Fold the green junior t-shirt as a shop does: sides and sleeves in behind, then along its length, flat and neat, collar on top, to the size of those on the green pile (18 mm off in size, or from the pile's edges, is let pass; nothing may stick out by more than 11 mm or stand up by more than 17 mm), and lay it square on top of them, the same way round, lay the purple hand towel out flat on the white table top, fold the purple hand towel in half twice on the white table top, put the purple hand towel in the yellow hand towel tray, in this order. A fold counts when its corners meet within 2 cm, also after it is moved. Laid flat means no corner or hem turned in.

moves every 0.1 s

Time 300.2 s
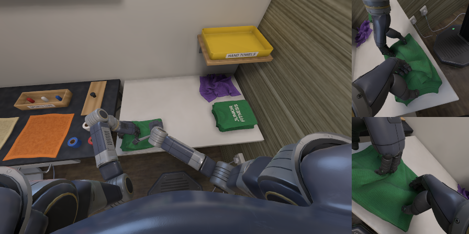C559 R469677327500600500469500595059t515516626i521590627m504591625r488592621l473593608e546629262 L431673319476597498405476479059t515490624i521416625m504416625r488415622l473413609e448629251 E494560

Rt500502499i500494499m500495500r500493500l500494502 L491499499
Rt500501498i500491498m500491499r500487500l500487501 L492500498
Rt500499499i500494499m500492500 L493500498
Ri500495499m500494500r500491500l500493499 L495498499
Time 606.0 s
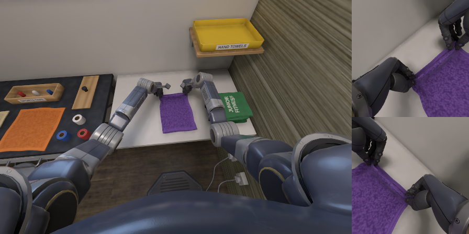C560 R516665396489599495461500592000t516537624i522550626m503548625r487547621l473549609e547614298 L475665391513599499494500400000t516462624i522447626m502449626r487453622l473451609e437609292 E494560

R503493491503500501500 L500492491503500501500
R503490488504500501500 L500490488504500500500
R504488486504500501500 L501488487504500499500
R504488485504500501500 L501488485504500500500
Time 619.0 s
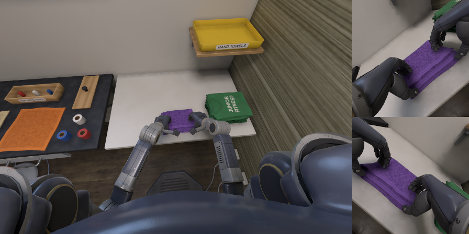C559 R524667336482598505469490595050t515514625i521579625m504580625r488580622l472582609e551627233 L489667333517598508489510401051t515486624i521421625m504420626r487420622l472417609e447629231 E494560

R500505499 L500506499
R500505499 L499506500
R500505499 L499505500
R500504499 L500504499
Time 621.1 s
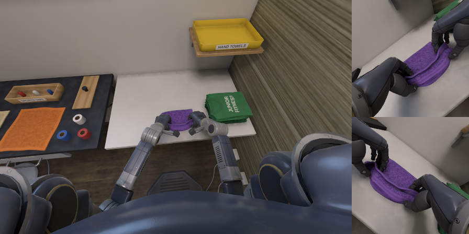C559 R523670341480597512470483594019t515528625i521562626m504563625r488562622l472563609e551627234 L490670337518597516490518402021t516475625i521439626m504437625r488437622l472437609e447629231 E494560

R499501502502500501500t500504499i500493499m500495500r500494500l500495500 L500501502501500500500i500507499m500505500r500505500l500505500
R499502502i500494500m500495500r500494499l500495500 L500502502501500500500t499498500m500505500r500506500l500505500
R499502502501500500500i500493500m500494500r500494499l500495500 L500502502502500500500i500506500m500505500r500506500l500505500
R498501502501500500500i500492499m500494499r500494499l500495500 L500501502i500506500m500506500r500506499l500505500
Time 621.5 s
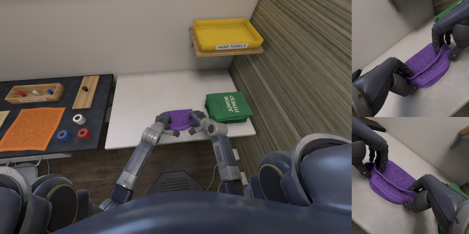C559 R523670342479597514470480593017t516525626i521557627m504558626r488555622l472556609e551627235 L490669339518597519489521403018t516476625i521444626m504442626r488442622l472444609e447629232 E494560

R499502501501500500500i500491499m500494500r500495500l500495500 L500502501i500507499m500506499r500507499l500506500
Ri500491498m500493499r500495500l500494500 Li500508498m500506499r500507499l500506500
Ri499497499r500495500 Li500507498m500507499
Ri499497499m500497499r500495500l501497500 Lr500506499
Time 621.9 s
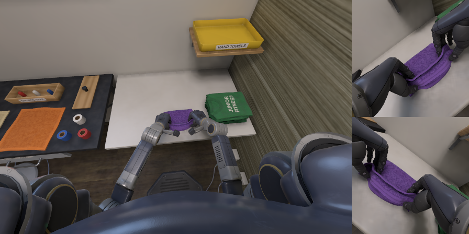C559 R523669343479597515471479593016t516523626i522554627m504555627r487551622l472550609e551627235 L490669339518597519489521403016t516479626i522449626m504446627r487447622l472450609e447629232 E494560

Rt501526493i498487495m500493496 Lt499491499i499502500m500502499r500506499
Rt503542484i498478490m501489494 Lt501474493i498510496m500506496
Rt505552474i497472486m501486492 Lt503457484i497519491m501511494
L500503499t506448474i497526486m501515492r502508496
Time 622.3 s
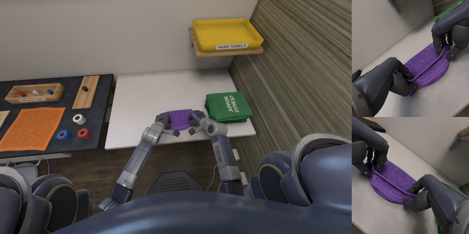C559 R523669343479597515470479593008t517530625i521553626m505554626r487550623l473549609e551627235 L490669339518597519489521403009t517473625i521451625m504446626r486450622l472451609e446629232 E494560

Ri497472485m500486492r502491496 Li497524487
Rt504548474i497471485m501485493 Lt504453475m501515492
Rm502484493 Lt504453475i496526486m503515493
Rt504549473i496470484 Li496527485
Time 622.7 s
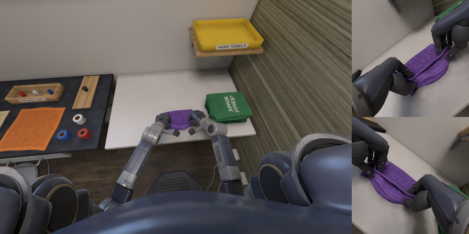C559 R523669343479597515470479593007t518530625i521552626m503552626r488546622l473549609e551627235 L490669339518597519489521403006t518470624i522450626m503447626r487454620l472451609e447629232 E494560

Rr501495497 Lt504453475m501516492
Rm502485492 Lt504452474m504516492
hold
R500502498499500500500t503549474i496472485m501486492r501497498 Lt504453476i496526486m504515493r501502499
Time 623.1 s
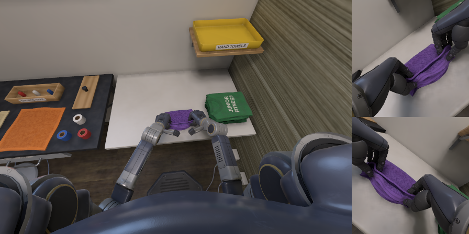C559 R523669343479597515470479593007t519529625i522552626m503551626r488546621l473549609e551627235 L490669339518597519489521403006t518470624i522450626m502448626r488454620l472451609e446629232 E494560

R500502498497500499500t501534486i498486494m501497497r499507500l498507501 L499503497498500501500t501468486i498512494m502504496r500493501l498492501
R501502497495500499500t497505497i499509500m500516500r499520502l497522502 L500502496495500501500t498496498i500489500m501487500r498478503l498477502
R501502496495500499500t496486499i499526499m499528501r500529501l499529500 L500502496494500500500t497516500i499473500m501477499r499469502l500470500
R501501496495500498500t496481499i499526498m500524499r500524500l502524499 L500502497495500500500t497520500i500474499m502481499r500474500
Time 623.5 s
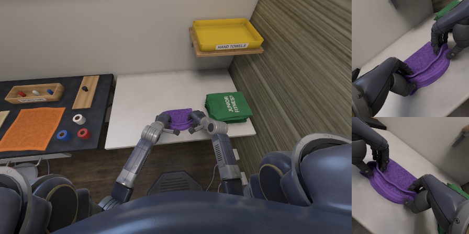C559 R523670341481598509470485594029t516525624i521568626m504570626r487569623l470573611e551627236 L489669338517598513489515402028t517474624i521432626m503431626r487431623l471426611e446629234 E494560

R501500497495500498500t497479500i499523497m500520499r502516498 L500501497495500501500t497522500i499477497m502480498r502483498
R500499497495500499500t499491500i499514497m500512498r501512498l501506499 L500500496495500501500t498512499m501485498r502486498l501495499
R500499497495500499500t500498500i500505499m500509499r500505500 L500498497495500500500t500502500i500498500m501488499
R501499497496500498500t500502500i500497501r499501501 L500498497495500500500t500497500i501503501r501493499
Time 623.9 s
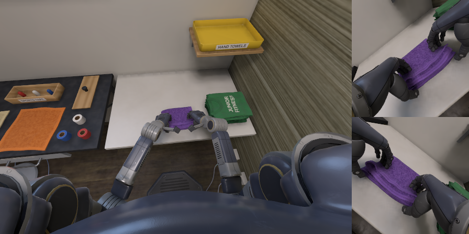C559 R524670340483599502470493595058t515512624i521586624m504586624r488582621l472582610e551628238 L489669336516599506489508401059t515489624i521416624m505414624r489414620l472418609e445629236 E494560

R501499497496500498500i501494502m500501501 L500499496495500500500m500498500r500498500
R500499496495500499500m500499501 L500499496495500501500i500503501m499501501r499504501
R500499496495500499500m500497501 L500499496495500501500m499503501r499507501
R501500496496500498500i500497501m500496501r500499500 L500500496496500500500i500502501m499504501r499507501
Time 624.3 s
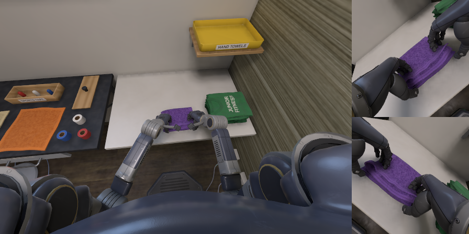C559 R524669338485599496470500595054t515513624i521580625m504585625r487581622l472583609e551628240 L489669334515599499489500401055t515487624i521420626m504414625r488417621l472418609e444630239 E494560

R501500496497500499500i500498500m500496501 L499500497497500500500i500502500m499505501r499505501
R501501496m500496501 L499500496m500505501r499504501
R501501496m500496500 L499501496m500504500
R501501496m500496500 L499501496m500504500r500502500
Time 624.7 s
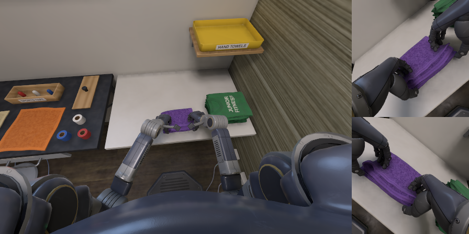C559 R524669337486599494470501595052t515513624i521579625m504582625r487580622l472583609e551628240 L489669333515599497489499401051t515487624i521422626m504419625r487421622l472418609e444630239 E494560

Rm500496500 L500501497
R500501498m500496500 L500501498i500499500m500503500
Rr501500499 Lr500499500
Ri499501500
Li500498500
Rr500501500 Lr501498500
Ri500502500r499501501
hold
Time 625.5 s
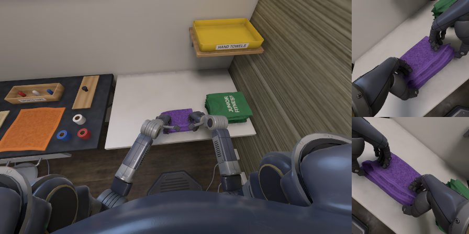C559 R524669337486599494470501595051t515513624i521580625m504580625r487580622l472583609e551628240 L489669333515599497489499401051t515486624i521420625m504420625r488421622l472418609e444630239 E494560

Lr500498500
hold
Rt500501500i501500500m499497499r500499500 Lt500499501i500500499m500503500r499500500
R500501500t500509500i500491500m500490499r500491500l501492500 L500501500t500491501i500509500m500510500r500509500l500509500
R500501501t500512500i500488500m500488500r500488500l501489500 L500501501t500488500i500512500m500512500r500512500l500511500
R499501501t500511500i500488500m500488500r500489500l500489500 L500501502501500500500t500488500i500511501m500512500r500511500l500511500
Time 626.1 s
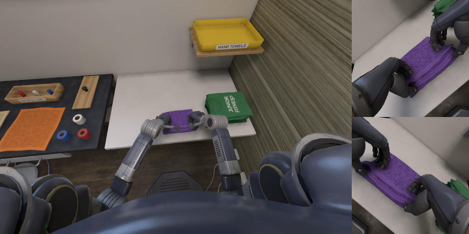C559 R524669337486599494470501595033t515522624i521570625m504571625r487571622l473574610e551628240 L489669333515599497489499401033t515478625i521430625m504429626r488429622l472427609e444630239 E494560

R499501502501500500500t500508500i500495500m500496500l500497500 L500501502t501489498i500505499m500503499
R499501502t500502500i500497500m500496500l500496500 L500501502501500500500t503473491i499513496m500508497r500505500l501506500
R499501502t500502500 L500500502t505460481i499521492m500512495r500505500l501506500
R499501502501500500500t501508498i500495499m500498500r500495500l500492500 L500500502t504469485i499518494m500511497
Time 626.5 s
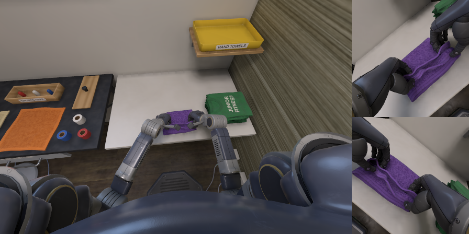C559 R524669339485599495470500595024t515526624i521565625m504566625r487566622l473569610e551629241 L489669335515599499489500401005t517457619i520438623m504436623r488436622l473434610e444630240 E494560

R499501503t502524492i500487496m500494498r500494500 L500501502501500500500t502482492i500513496r500503500l500503500
R499501502501500501500t504532487i499482494m500491497l500495500 L500501502t501488495i500510497m501506499r500503500l500503500
R500501502t502521492i499488496m500494498r500497500l500497500 L500501502t500494498i500508498m501504499r500503500l500503500
R500501501501500500500t501510497i499492498m500496499r500497500l500497500 L500501502501500500500t499498500i500506499m500503500r500503500l500503500
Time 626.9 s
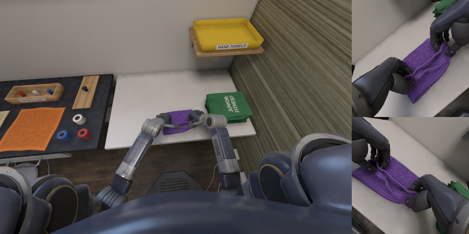C559 R523669340485599496470499595007t516539621i520560624m504562624r487561622l472562610e551629241 L489669336515599500489501401005t517458620i521438624m504438624r488440621l473438609e444630241 E494560

Rt500505499i500494499m500497500r500497500l500497500 Lt499501501i500504500m500502500
Rt500501500i500496499m500498500r500497500 L500500500t498503502i500503500l500502500
Rt499500500i500497499r500497500l500498500 Lt498503501i500502500m500501500r500501500
Rt499499501i500498500m500498500r500497499l500498500 Lt498503501i500501500m500500501r500502500
Rt499498501m500499500 Lt499502501m500500501l500501500
Rt499498501i500499500 Lt499503501i500499500
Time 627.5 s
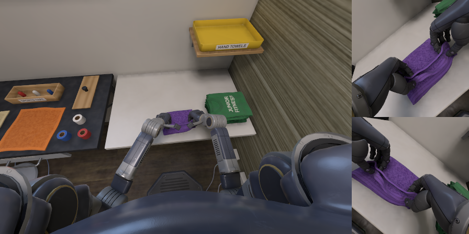C559 R523669340485599497470498595011t516534623i521559625m504561624r487557622l472558610e552629241 L489669336515599500489502401010t516465623i521440625m504440625r488443622l473441609e444630241 E494560

hold
Rt499499500r500498500 Lr500501500l500501500
Ri500501501m500500501
hold
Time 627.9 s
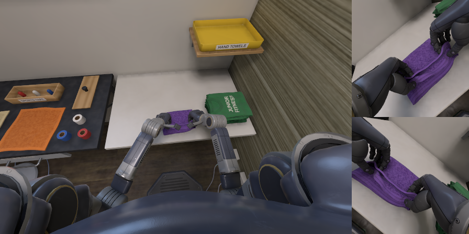C559 R523669340485599497470498595013t516532624i521559625m504561625r487556622l472558610e552629241 L489669336515599500489502401012t516466624i521439625m504440625r488443622l472442609e444630241 E494560

Rt499500500
Rl500499500
R500501500498500500500t499499500i500501500m500501500r500501500l500501500 Lt500488496i500506498m500503499
R500500500496500499500t499498500i500504500m500503500r500506500l500506500 Lt502473489i499514495m500507497
R500500500494500498500t499496500i501507500m500505500r501510500l500507500 L500501500t505462479i499521491m500511495
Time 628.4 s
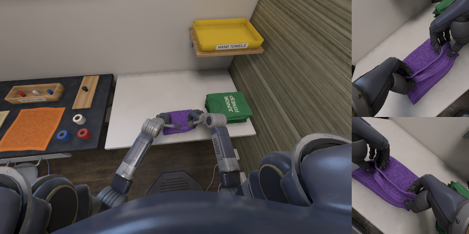C559 R523669340486599494470501595016t516530624i521560625m504562625r487558622l472560610e551629243 L489669336515599500489502401006t516461622i521441624m504440624r488443622l472442609e444630241 E494560

R499499500492500497500i501507500m500505500r501510500l500507500 Lt505464479
R499499500491500497500t499497501i500506501m500505501r501508500l500507500 L500500500i499521491m501511495r500501500l500501500
R499498501491500498500t500499501i500505501m500504501r500506500 Lm501512495r500502500
R500498501492500498500i500504500 Lt504465479i498522491l500502500
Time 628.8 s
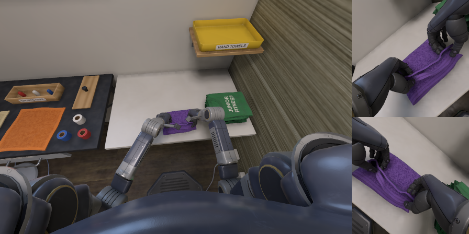C559 R523668340489598482470514594025t515526625i521566626m504567625r488568621l472569610e551630251 L490669337515599500489502401003t517459622i522441624m504441624r488444622l472442609e443630241 E494560

R500498500494500498500t500501500 Lt504465479r500502500
R500499500496500498500 Li497523490m501513495r500502500l500502500
Lt504464478r500502500
R500500499r499500500 Lt504463478i497523490r500502500l500502500
